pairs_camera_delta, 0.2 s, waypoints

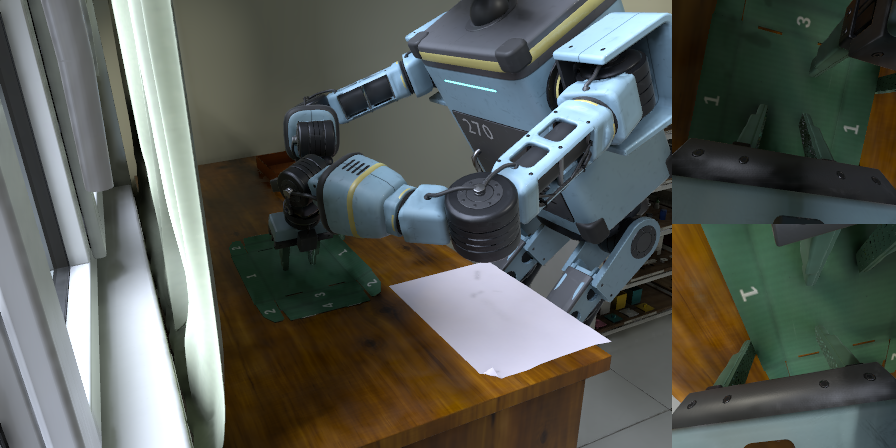R -32 27 1167, 3 92 38, -94 16 -31, 81. L -72 70 1086, -10 68 72, 93 -19 31, 44. Base. Camera 492, -6 -92 -38

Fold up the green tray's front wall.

R: position x=-8 y=-5 z=-5 rotation rx=-0.3 ry=+0.0 rz=+0.5 grip=-1 | L: position x=+2 y=+13 z=+6 rotation rx=-0.4 ry=+0.1 rz=-0.4 grip=+1 | base forward=+0 left=+0 turn_left=+0.0
